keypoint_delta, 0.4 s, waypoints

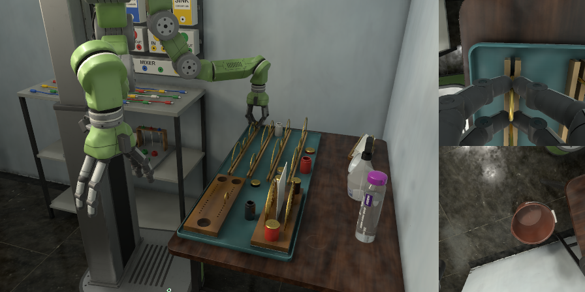R -210 423 645, 0 100 0, 61 0 79, 126, tips 18 -74 147, 18 74 147, -18 74 147, -18 -74 147. L 160 654 1517, 0 100 0, 95 0 -32, 0, tips 18 7 147, 18 -7 148, -18 -8 147, -18 7 148. Base. Camera 698, 0 45 89, 100 1 0

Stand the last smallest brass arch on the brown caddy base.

R500500500i500500500m500500500 L498435491499499499500499499t500497498i500506497m500505497r500495497 B500500500
